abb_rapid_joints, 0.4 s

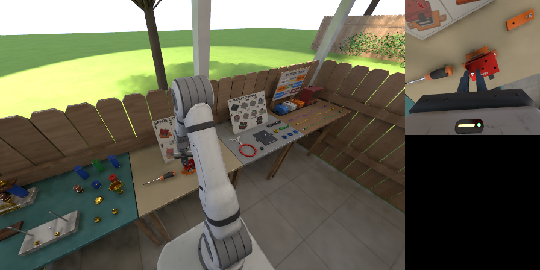R joints 6 32 118 0 30 -166, 517 -46 89, -1 0 -100, -33 -94 0, 14. Torso joints 507. Base. Camera -1 110 768, 67 -36 -65, -47 -88 0
MoveAbsJ [5.7,32.3,118.1,-0.3,30.2,-166.1], vmax, fine, tool0;
g_MoveTo 13.8;
Set_torso [507.4];
Set_base [0.0,0.0,0.0];

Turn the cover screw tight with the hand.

MoveAbsJ [5.7,32.3,118.1,-0.5,30.1,-169.9], vmax, fine, tool0;
g_MoveTo 0.0;
Set_base [-0.2,0.0,0.0];
